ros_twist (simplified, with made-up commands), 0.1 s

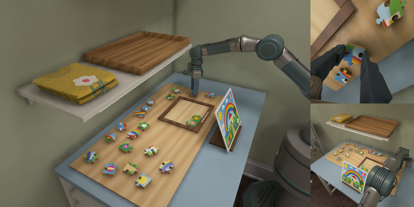R 721 116 41, 0 0 -100, 72 -69 0, 44. Base. Camera 53 1124 694, 60 -59 -54, -71 -71 -1

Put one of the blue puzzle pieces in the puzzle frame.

twist: {linear: {x: -0.093, y: 0.119, z: 0.030}, angular: {x: 0.07, y: -0.07, z: 0.35}}
gripper: {position: 0.034}
cmd_vel: {linear: {x: 0.000, y: 0.000}, angular: {z: 0.00}}
